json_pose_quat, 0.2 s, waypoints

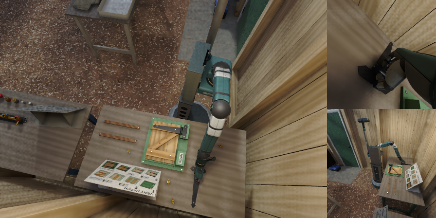R 137 -616 846, 0 0 -100, 10 -99 0, 17, tips 17 25 106, 17 69 108, 7 44 74. Base. Camera -69 -742 2198, -13 36 -92, 95 32 -1
{"arm": {"position": [0.137, -0.616, 0.846], "rotation": [0.001, 0.999, 0.051, 0.000], "gripper": 0.017, "thumb": [0.017, 0.025, 0.106], "index": [0.017, 0.069, 0.108], "middle": [0.007, 0.044, 0.074]}, "base": [0.000, 0.000, 0.000]}

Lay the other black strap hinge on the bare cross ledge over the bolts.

{"arm": {"position": [0.137, -0.616, 0.842], "rotation": [0.002, 0.999, 0.050, -0.001], "thumb": [0.017, 0.024, 0.106], "index": [0.017, 0.068, 0.107]}}
